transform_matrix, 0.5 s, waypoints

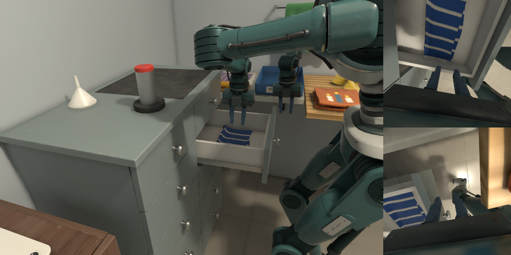R 212 -306 785, -7 1 -100, -100 -7 7, 30. L 365 -61 828, 1 0 -100, -100 -5 -1, 30. Base. Camera 154 765 1251, 39 -79 -47, -91 -41 -6
right matrix: 0.067 -0.995 -0.070 0.212 -0.998 -0.067 0.006 -0.306 -0.011 0.069 -0.998 0.785; gripper: 0.030
left matrix: 0.055 -0.998 0.015 0.365 -0.999 -0.054 0.002 -0.061 -0.001 -0.015 -1.000 0.828; gripper: 0.030
base: 0.000 0.000 0.000

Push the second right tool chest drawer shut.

right matrix: 0.067 -0.995 0.069 0.271 -0.998 -0.066 0.015 -0.302 -0.011 -0.070 -0.997 0.751; gripper: 0.029
left matrix: 0.055 -0.998 0.015 0.366 -0.999 -0.055 0.003 -0.061 -0.002 -0.015 -1.000 0.827
